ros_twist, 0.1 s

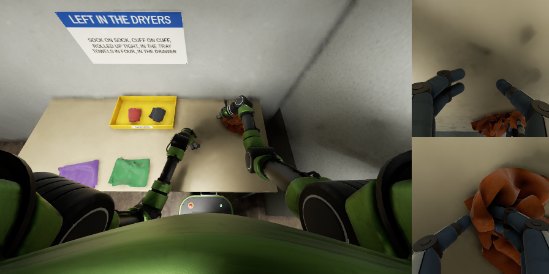R 680 -126 865, 34 3 -94, 20 -98 4, 26, tips 0 -21 146, 12 22 147, -12 22 147. L 496 63 866, 15 -33 -93, 97 22 8, 45, tips 0 32 146, 12 -30 147, -12 -31 147. Base. Head 0 63. Camera 97 0 1714, 45 0 -89, 0 -100 0

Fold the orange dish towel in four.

right_twist: {linear: {x: 0.005, y: -0.012, z: -0.001}, angular: {x: 0.00, y: 0.00, z: 0.00}}
right_gripper: {position: 0.016}
right_thumb: {thumb_x: 0.000, thumb_y: 0.017, thumb_z: 0.000}
right_index: {index_x: 0.000, index_y: -0.013, index_z: 0.000}
right_middle: {middle_x: 0.000, middle_y: -0.016, middle_z: 0.000}
left_twist: {linear: {x: 0.000, y: 0.000, z: 0.000}, angular: {x: 0.00, y: 0.00, z: 0.00}}
left_gripper: {position: 0.046}
left_thumb: {thumb_x: 0.000, thumb_y: 0.000, thumb_z: 0.000}
left_index: {index_x: 0.000, index_y: 0.000, index_z: 0.000}
left_middle: {middle_x: 0.000, middle_y: 0.000, middle_z: 0.000}
cmd_vel: {linear: {x: 0.000, y: 0.000}, angular: {z: 0.00}}
head: {pan: 0.00, tilt: 0.00}
